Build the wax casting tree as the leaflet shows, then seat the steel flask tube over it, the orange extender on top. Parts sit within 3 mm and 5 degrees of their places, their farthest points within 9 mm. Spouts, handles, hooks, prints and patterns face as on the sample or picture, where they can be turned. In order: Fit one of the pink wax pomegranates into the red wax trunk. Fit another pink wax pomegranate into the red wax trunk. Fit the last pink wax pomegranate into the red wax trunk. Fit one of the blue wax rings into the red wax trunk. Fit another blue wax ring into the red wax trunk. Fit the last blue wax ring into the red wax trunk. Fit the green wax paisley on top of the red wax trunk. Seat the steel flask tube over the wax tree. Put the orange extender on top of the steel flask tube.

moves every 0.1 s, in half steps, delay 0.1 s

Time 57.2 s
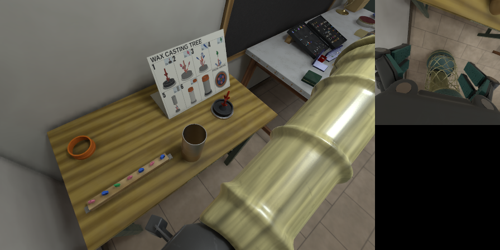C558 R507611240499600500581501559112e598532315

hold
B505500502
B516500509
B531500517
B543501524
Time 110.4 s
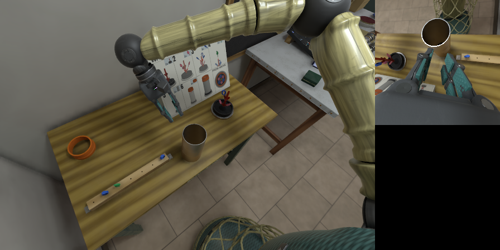C558 R492622336548584475418533452030e581547363

R454510450494464505500
R454512450494464505500
R455514449494464505500
R454518450494464505500
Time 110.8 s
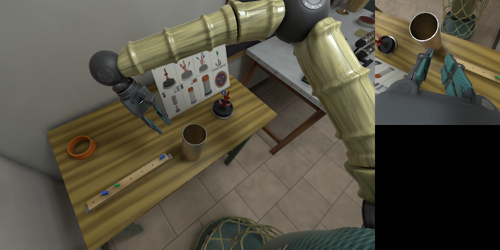C558 R482624326551585485434527430030e567549357

R454520450493464504500
R454522450493464504500
R454522450493464504500e442496455
R454522450491464502500e445492452
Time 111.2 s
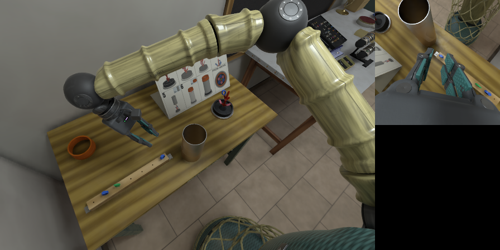C558 R472628315551586495455522413030e555552351

R455522449491466502500
R454524450490464504500
R456524453491464505500
R456524450493464504500
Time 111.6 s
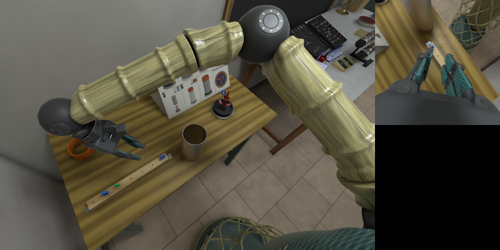C558 R462633304550587503480515403030e542553341

R455522449493464504500
R454524450491464502500
R453526453491464502500
R455526452493464504500
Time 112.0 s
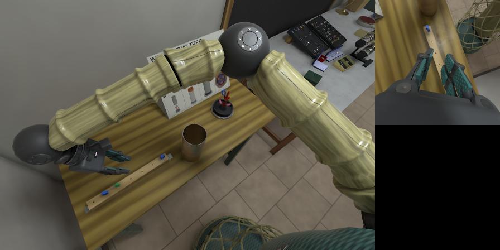C558 R452639293546588511508509401030e532559333

R454524450491464505500
R456526450490466504500
R459528456493468504500
R469528468495476504500
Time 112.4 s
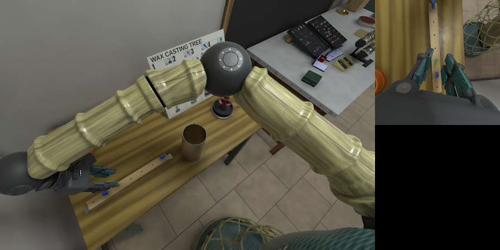C558 R442644282541590517534502406030e523564324

R482526479497486503500
R493516492498494501500
R499506498500498500500
hold
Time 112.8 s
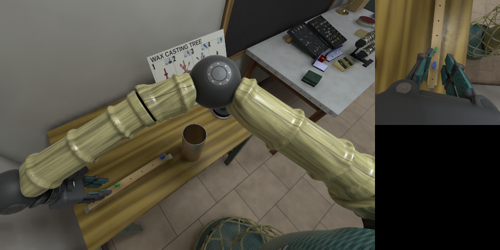C558 R437650278537591520546501411030e519568319

hold
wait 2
R503500500
R504500502
R501500502
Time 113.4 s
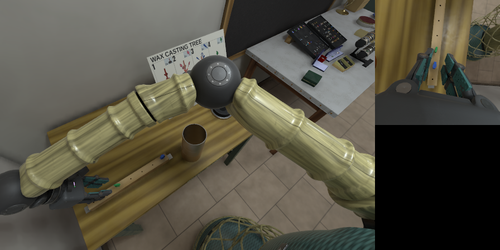C558 R437650278537591520546501411030e519568320

hold
hold
R503512500498500501500
R504524502497500503500
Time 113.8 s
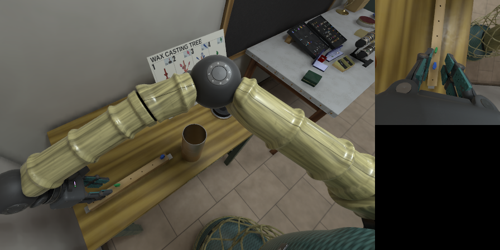C558 R437650278537591520546501411030e519568320

R503528503497500503500
R500528500
R502526499
R502522499
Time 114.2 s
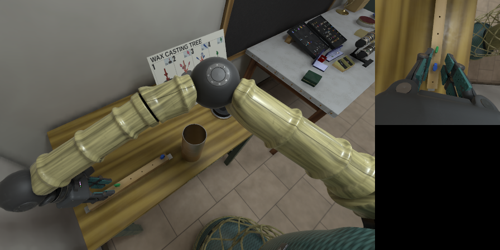C558 R438656278536592518546500411030e519572321

R500512500
hold
hold
R502500499500500500477
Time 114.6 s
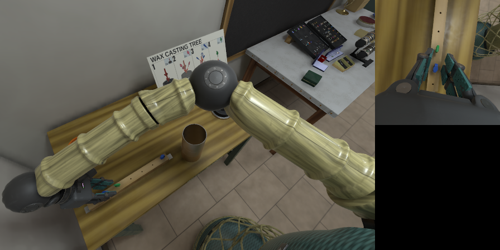C558 R438659278536592518546500411030e519573321

R500500500
hold
hold
hold
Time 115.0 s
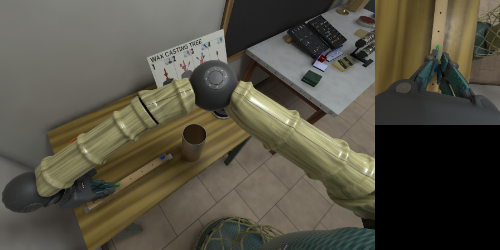C558 R438659278536592518546500411009e519573321

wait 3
R500478500
R500454500
R505428503501498502500
R512412511501496502500
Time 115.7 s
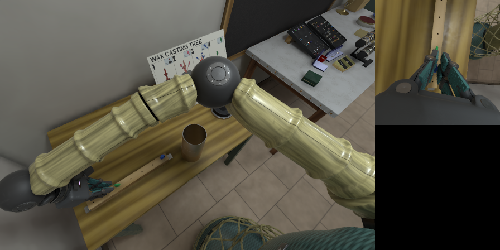C558 R438652278535592518546500411009e520570321

R532414528503492503500
R552426545505486506500
R568438560508484506500
R575450564508482506500e579450563
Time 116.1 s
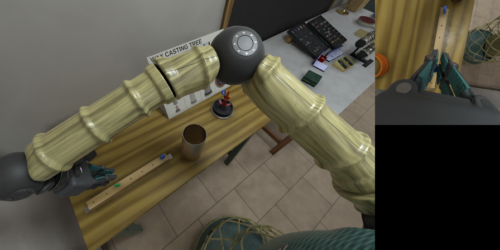C558 R448633287529592525554506416009e533553331

R578460565508480506500
R579466566508480506500
R579468566508480506500
R579468566508480506500
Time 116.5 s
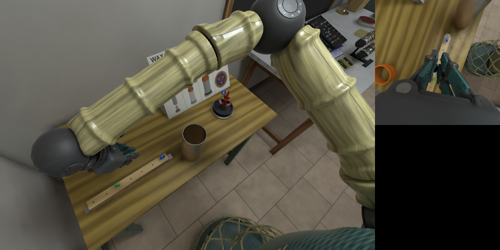C558 R466625301519592535566515426009e553544344

R581470568508478506500e601472555
R581470568508478506500e606478554
R579470569508480506500e609480548
R581472568509480508500e615484546
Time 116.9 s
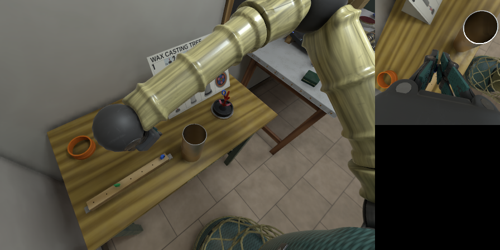C558 R483619316507590543576523439009e576538356

R581476568509480508500e620492543
R581482568507480508500e625502542
R581488568507480508500e632512541
R583492568507480508500
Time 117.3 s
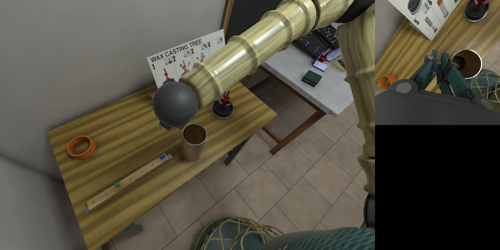C558 R501614331493587548582532453009e604538366

R583496568505478509500
R583498568505478509500
R579504566504480510500e650554520
R578508565504482510500
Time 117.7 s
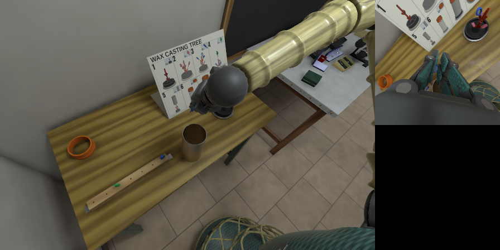C558 R517614345480585549586539467009e629543370

R577512563504482510500e650558499
R574514560504482510500
R573516559504482510500
R574516560502482509500e644566467
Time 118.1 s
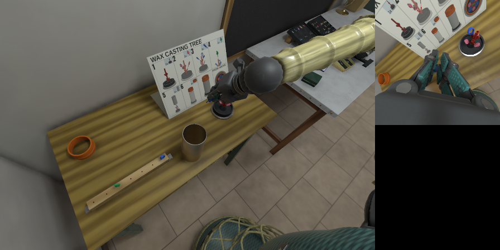C558 R534617358466581547586547480009e662557371

R575516562502482509500e641560454
R571514557502482509500e631576452
R570518556501482510500
R570520558502482511500
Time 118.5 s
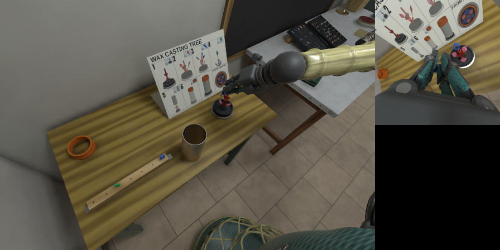C558 R552621373452577542584554495009e699580359

R570522558504482510500
R563524551502484509500
R553530542501486507500
R537542534502490506500
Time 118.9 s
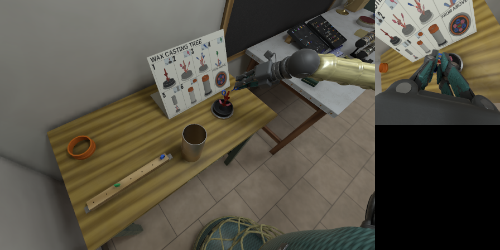C558 R565626384443573537580560505009e714598349

R524552521503494503500
R509550511501496502500
R500540503
R499524498
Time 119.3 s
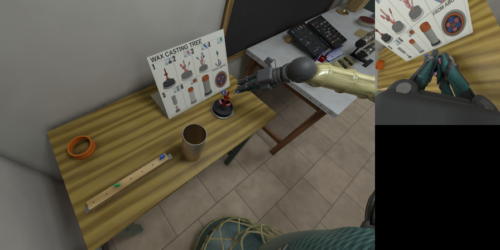C558 R569636388439571535578562510009e720608342

hold
R499498498
hold
hold
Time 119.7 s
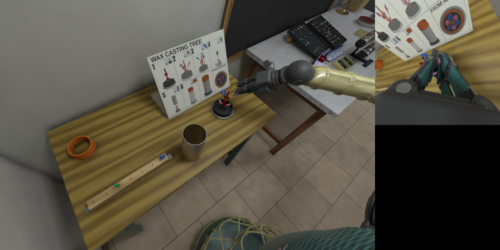C558 R569638388439571535578562510009e721609342

hold
R499500498
R497498497
R497498497
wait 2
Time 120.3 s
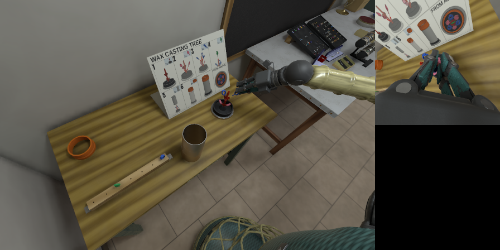C558 R569638388439571535578562510009e720608342

R493506501498500501500
R487510501
R486512499
R489510499
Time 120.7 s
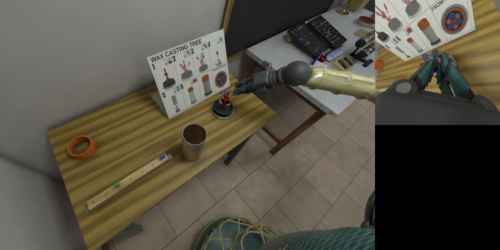C558 R567640388439571535578562509009e719607344

R490508498
R492508497
hold
hold
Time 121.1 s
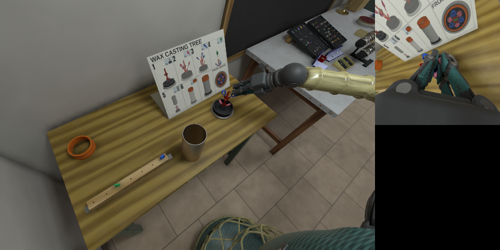C558 R565642388439571535578562509009e718605345

hold
R496504498
R493508498
R490510498
R490510498
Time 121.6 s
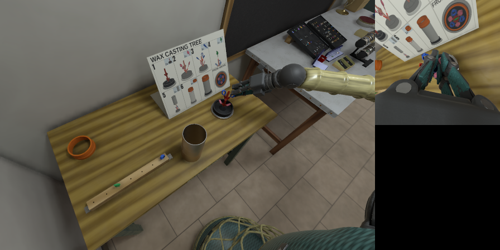C558 R564643388439571535578562509009e718605345

hold
R493508498498500501507
R490506498
R492500499
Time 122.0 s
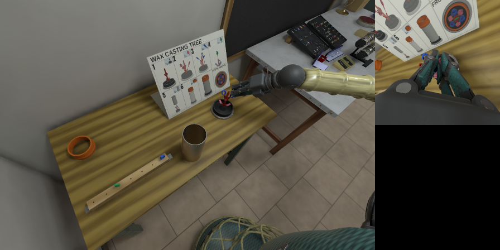C558 R564643388439571535577563509013e717604345

R500494500
R502494499
hold
hold
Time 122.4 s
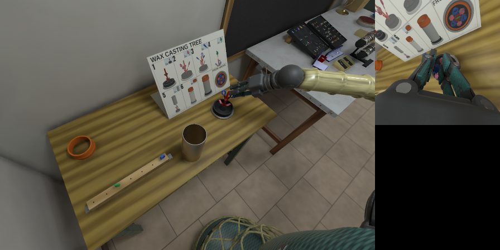C558 R563643388438571534577563509016e717604346

R507490496
R514478495500500500514
R517464495
R510452494
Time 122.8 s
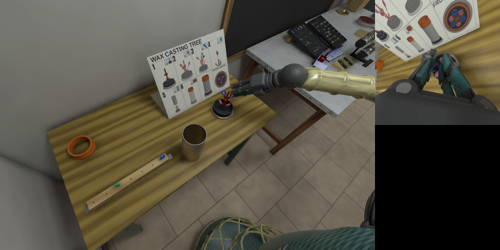C558 R565641387438571534577563509022e718605345

R489440478500506494500
R464434459499514487500
R444440448500518484500
R434450443500520484500
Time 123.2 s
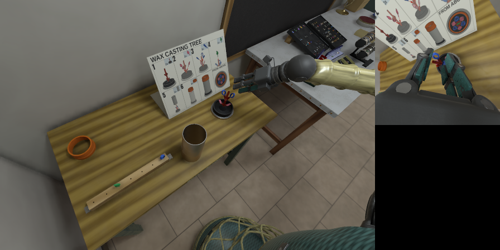C558 R563629383443573537580560505030e714599348

R433456442500520484500
R436460445498520486500
R438466448498518486500
R440470449498518486500
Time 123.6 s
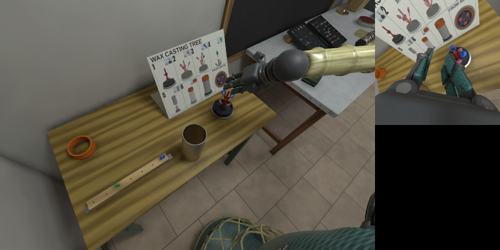C558 R549619370458579544586550492030e693572361

R437472446498518486500e372394521
R434474443497520484500e369402514
R433480442497520484500
R432488440495520486500
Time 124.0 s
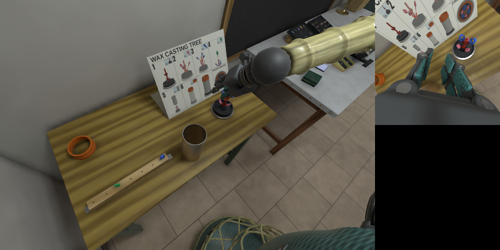C558 R536613359474584547589540478030e665548366

R429492437495520486500
R426498437494520484500
R424506434494522484500
R422514433492522485500e350468475
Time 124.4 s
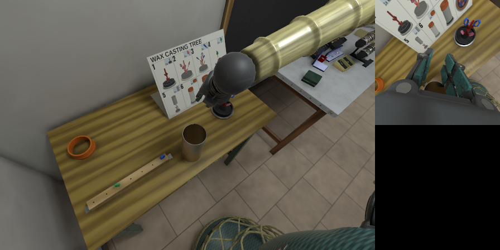C558 R518611344494588547588527461030e624527361

R422520433491522484500e354484473
R424528434490522485500e362496470
R426534434491522487500e366506469
R429542437492520488500
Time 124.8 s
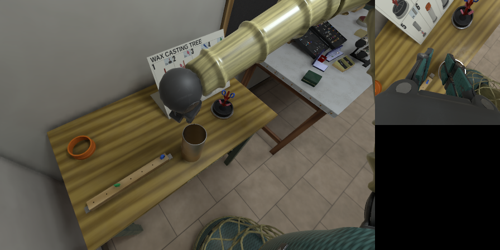C558 R503616331511591541583515446030e600525357

R432552440492520488500
R442566449494516490500
R456582462495512491500
R473590476496508495500
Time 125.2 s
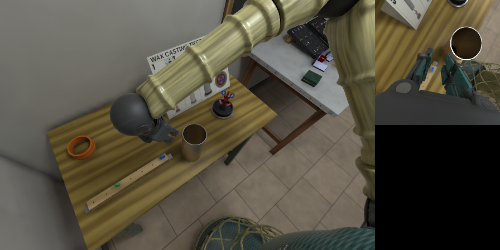C558 R487629317526591533574503433030e568533349

R489592491
R500582497
R503560500
R502536499
